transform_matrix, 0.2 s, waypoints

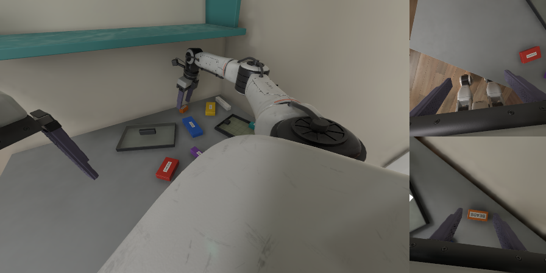R 551 -644 53, 34 0 -94, -1 -100 0, 74. L 371 -34 225, 0 0 -100, 0 -100 0, 128. Base. Head -62 43. Camera 109 -73 456, 35 -65 -68, -88 -47 0
right matrix: 0.940 -0.009 0.341 0.551 -0.009 -1.000 -0.002 -0.644 0.341 -0.001 -0.940 0.053; gripper: 0.074
left matrix: 1.000 0.000 0.000 0.371 0.000 -1.000 0.000 -0.034 0.000 0.000 -1.000 0.225; gripper: 0.128
base: 0.000 0.000 0.000
head: -1.079 0.746

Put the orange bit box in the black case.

right matrix: 0.940 -0.009 0.341 0.549 -0.009 -1.000 -0.002 -0.646 0.341 -0.001 -0.940 0.037
left matrix: 1.000 0.000 0.000 0.371 0.000 -1.000 0.000 -0.034 0.000 0.000 -1.000 0.224
